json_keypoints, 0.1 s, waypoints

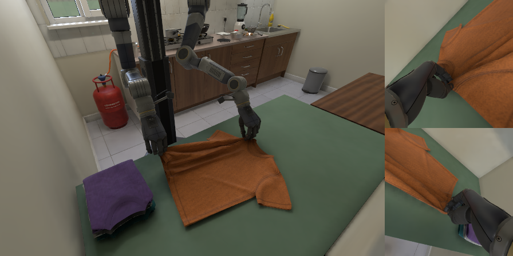R 508 -268 880, 1 0 -100, 99 -12 1, 0, tips 13 55 118, 21 56 125, 2 61 125, -12 53 122, -28 56 109. L 603 98 831, 2 0 -100, -99 12 -2, 0, tips 16 -44 122, 20 -59 126, 5 -58 125, -12 -52 122, -28 -53 109. Base. Camera 983 -432 1354, -66 43 -61, 56 83 -2
{"right": {"points": [506.8, -267.6, 1000.1, 497.8, -266.9, 880.0, 517.7, -269.3, 880.2], "thumb": [13.2, 55.5, 117.9], "index": [21.0, 55.8, 125.1], "middle": [2.4, 60.6, 125.2], "ring": [-12.2, 53.2, 121.7], "little": [-27.7, 55.5, 109.2]}, "left": {"points": [600.7, 97.9, 950.6, 593.4, 98.9, 830.5, 613.2, 96.5, 830.9], "thumb": [16.2, -44.1, 122.1], "index": [20.4, -59.4, 125.9], "middle": [5.2, -57.6, 125.4], "ring": [-12.4, -51.6, 122.0], "little": [-27.9, -53.3, 109.4]}, "base": [0.0, 0.0, 0.000]}

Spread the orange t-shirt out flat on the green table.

{"right": {"points": [504.5, -261.9, 1023.4, 494.2, -261.1, 903.5, 514.0, -263.6, 903.4], "thumb": [20.7, 78.1, 102.7], "index": [19.9, 33.7, 114.6], "middle": [4.2, 48.9, 120.1], "ring": [-12.2, 53.1, 121.7], "little": [-27.6, 55.6, 109.3]}, "left": {"points": [596.3, 105.0, 976.2, 586.3, 106.4, 856.2, 606.2, 103.9, 856.2], "thumb": [21.6, -78.7, 100.8], "index": [19.6, -33.3, 113.8], "middle": [5.1, -44.8, 119.1], "ring": [-12.5, -51.5, 122.0], "little": [-27.8, -54.2, 109.4]}, "base": [-0.1, 0.0, 0.000]}
